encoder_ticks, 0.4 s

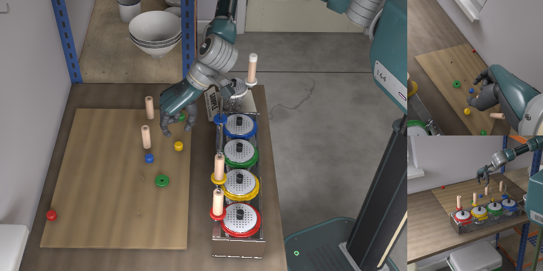R joints 104 54 -118 115 52 -57 76, 558 -173 167, 2 0 -100, 100 -1 2, 20, tips 15 22 124, 16 72 125, 6 43 74, -10 40 66, -21 39 60. Torso joints 775. Base. Camera 829 629 1047, -27 -63 -73, -92 38 1
3237,2668,709,3351,2643,1404,2911,20,15,22,124,16,72,125,6,43,74,-10,40,66,-21,39,60,775,0,0,2048

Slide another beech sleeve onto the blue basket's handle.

3190,2687,686,3221,2627,1420,2962,20,15,22,124,16,71,125,6,43,74,-10,40,66,-21,39,59,775,0,0,2048
